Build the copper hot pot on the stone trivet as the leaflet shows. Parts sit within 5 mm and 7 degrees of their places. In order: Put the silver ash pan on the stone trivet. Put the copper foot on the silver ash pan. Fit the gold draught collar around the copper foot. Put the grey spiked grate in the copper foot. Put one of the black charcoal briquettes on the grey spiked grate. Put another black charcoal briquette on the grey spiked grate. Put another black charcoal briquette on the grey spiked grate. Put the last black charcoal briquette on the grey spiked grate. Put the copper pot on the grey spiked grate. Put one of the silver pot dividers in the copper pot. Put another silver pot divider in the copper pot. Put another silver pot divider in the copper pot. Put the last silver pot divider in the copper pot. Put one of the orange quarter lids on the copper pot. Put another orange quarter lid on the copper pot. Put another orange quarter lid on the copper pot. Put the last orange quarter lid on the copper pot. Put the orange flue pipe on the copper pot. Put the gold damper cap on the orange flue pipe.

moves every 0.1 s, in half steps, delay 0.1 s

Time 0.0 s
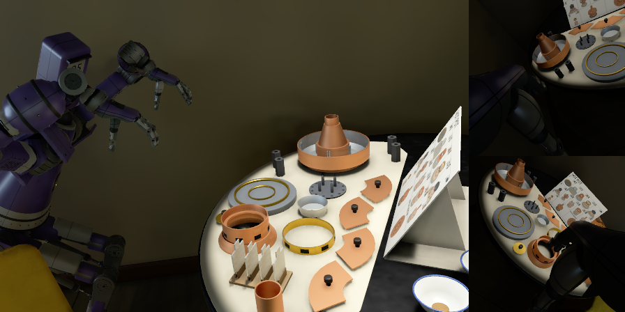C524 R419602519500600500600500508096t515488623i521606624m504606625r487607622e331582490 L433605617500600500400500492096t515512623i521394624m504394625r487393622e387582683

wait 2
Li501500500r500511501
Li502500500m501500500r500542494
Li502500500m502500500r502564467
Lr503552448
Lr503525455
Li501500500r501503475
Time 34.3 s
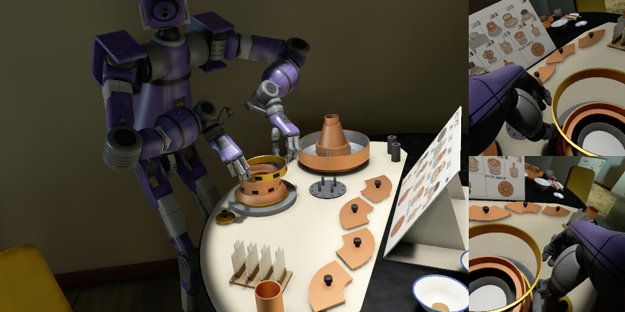C524 R488647545524597509537499407030t515524624i524570626m507569625r490540566e416602508 L521647567482597482429501571030t514476625i524431625m507430625r490460566e550583657

R486516540e513524518 L479516537t505500500
R496510521 L488510516
Ri500498500
R502500503 L495500498
Lt505499500
R502500503 L495500498
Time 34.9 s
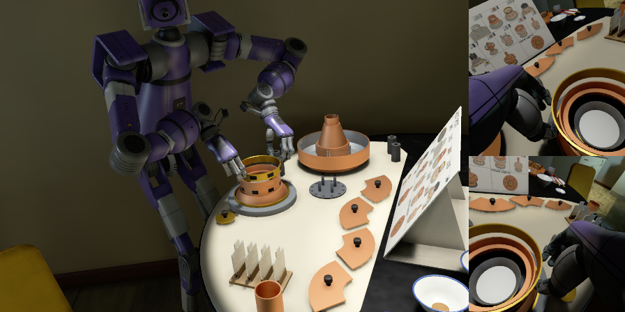C524 R485649550524597509537499407030t515524624i524570626m507569625r490540566e418605511 L519649572482597482429500571030t515476624i524430625m507430625r490460566e548583661

R500510504502500499500i500498499 L492510498499502503500
R501522506 L490522499i499501500
R503530505 L490530499
R503534505 L492534498
R504534503i500498500 L493536499t506500500
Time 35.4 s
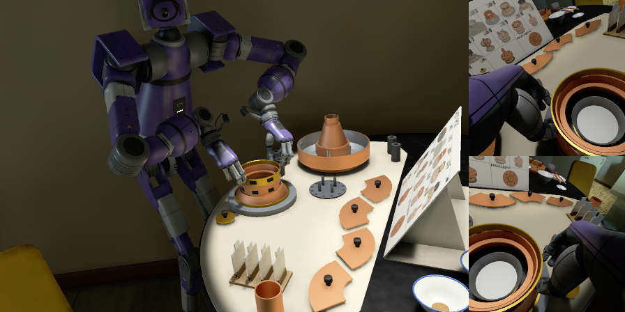C524 R485655551524597509537500407030t514524624i524570625m507569625r490540566e416608512 L518655572481597482430500571030t514475624i523430625m507430625r490460566e548586660

R504534503e497506504 L493534499
R502530503 L494530497t507500500i501502499
R503522505t505500500 L494524497
R505514504 L494516497
R505508504 L494508497i501502500
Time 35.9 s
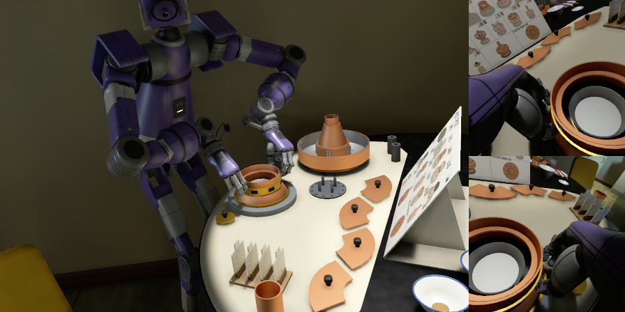C524 R485663551524597509537500407030t514524624i524570625m507569625r490540566e415609513 L518663572481597482430500571030t514475624i524430625m507430625r490460566e546590659

R501504502 L495502498
R498502501t505496500i500501499m500503500 L497500499t507504500i501499500m500497500
R498502501t505495500i500502499 L500500500t506505500i500498500
R497500499m500503500 L501500502
R496500497t504496500i500502500 L502500503t505504501i499498500
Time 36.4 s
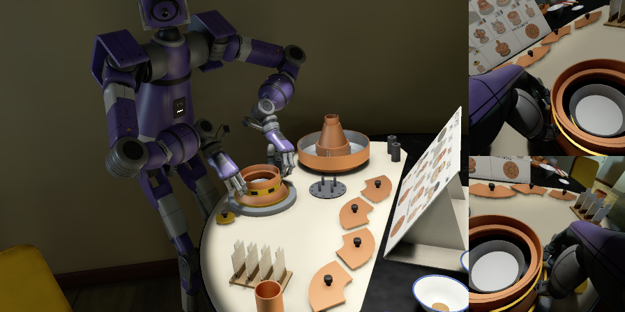C524 R485663550524597510537500407036t516521624i524571625m507572625r490540566e414609513 L519663573481597482430500571036t518479624i524429625m507428625r490460566e546590660

R495498496i500502501 L504496503t503503501
R496484497 L503484501t501502501
R499466498t500500501 L504470500
R501458493501494502500t498501500e504474482 L512462498500502500500t498499500
R504456486499486503500t496502500 L523460492502506499500t496498499
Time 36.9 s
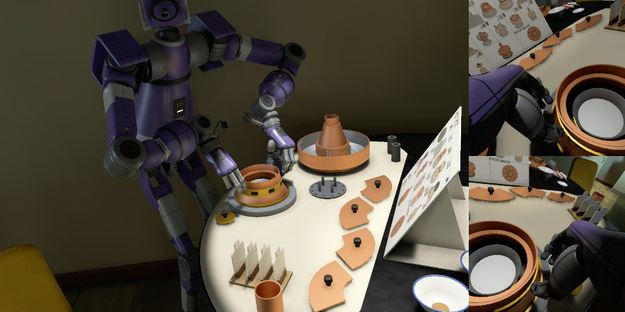C524 R484657549524597510539500408039t518519625i524573625m507573625r490540566e413606511 L520658573481596482430500572039t520482625i523427625m507427625r490460566e547586662

R505470481497476506500 L544478484506514494500t496498499e513466495
R505486476495468507500 L562496479508520491500
R505496476495464507500 L570506474509526488500t498499500
R506500478495464507500 L570510474508528486500
R507504480495464507500e482460480 L570512477508530486500
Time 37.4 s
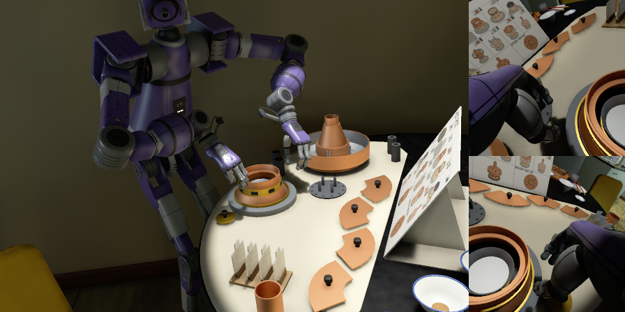C524 R485653544515598512561500421038t515520624i524573625m507573625r490540566e410598505 L534656568486599491444500583037t515480624i523427625m507427625r490460566e550580660

R505504481494464506500e484462484 L571512476508530486500
R505506481494466506500e485468486 L569518475506526485500
R505506481494466506500e486472487 L563524478506524485500
R504506479493464504500e487470489 L553520484503516489500
R504504482493464504500 L534514490502508495500
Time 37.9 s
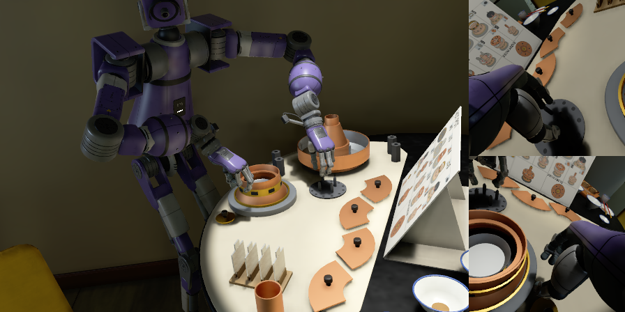C524 R486655538505599509586500449038t515520624i524573625m507573625r490540566e405587500 L554661562498600499467500594037t515479624i523427625m507427625r490460566e552576650

R505506481490464503500 L516508496501504497500
R505506481492466502500
R504506482492470502500 L500500500
R504506482494472501500
R503504485497478502500
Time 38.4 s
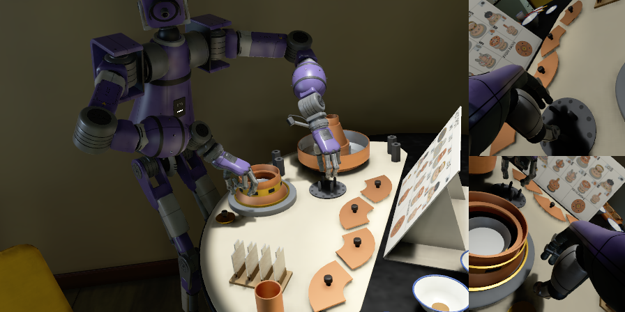C524 R487656533501600502598499478038t515520624i524573625m507573625r490540566e404581499 L556662561499600500469500595037t515479624i523427625m507427625r490460566e553576649

R502502487497488502500
R502502492497494499500
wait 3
Lt500501500i500498501
Lt500508501i499490502m499508496
Lt500519501i496479501m498525477
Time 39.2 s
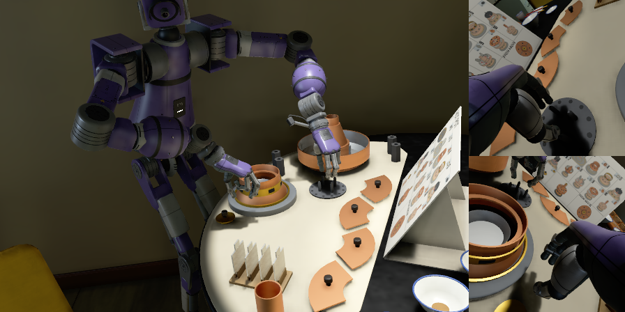C524 R488657531501600500599499484038t515520624i524573625m507573625r490540566e403580498 L556662561499600500468500595037t515479624i523427625m507427625r490460566e553576649

Lt500528500i493474499m499526462
Lt500525498i494479498m502519458
Lt500516497i495487497m502507475
Lm500501488
Lm500500495
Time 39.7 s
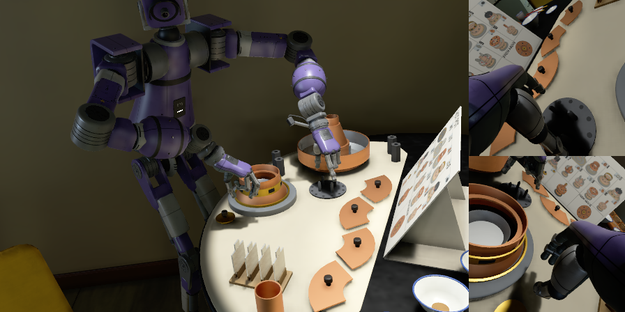C524 R488657531501600500599499484038t515520624i524573625m507573625r490540566e403580498 L556662561499600500468500595069t515511623i516396624m506457579r490460566e553576649

hold
Rt500499500i500501500m500499500 Lm500500498
Rt500493502i499509502m499492496
Rt500481502i496521502m498479480
Rt500473500i495528499m499473461
